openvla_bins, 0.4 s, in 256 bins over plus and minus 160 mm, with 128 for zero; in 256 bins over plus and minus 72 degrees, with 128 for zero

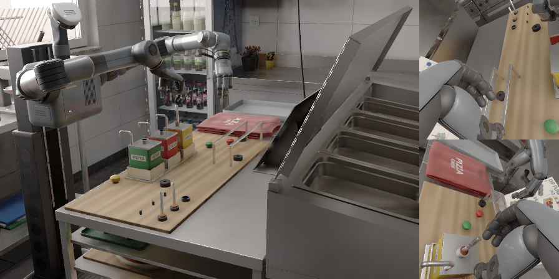R -142 -150 1789, 2 95 31, 83 -19 52, 36, tips 16 20 124, 26 73 125, 6 73 125, -13 40 67. L 45 -186 1903, 1 95 31, -16 -30 94, 36, tips 17 -21 124, 26 -73 124, 6 -73 124, -13 -40 67. Base. Camera 649, -2 -95 -31

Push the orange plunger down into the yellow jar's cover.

127 133 132 128 128 128 96 128 128 128 128 128 128 128 128 128 128 128 128 128 128 128 128 128 128 95 128 128 128 128 128 128 128 128 128 128 128 128 128 128 128
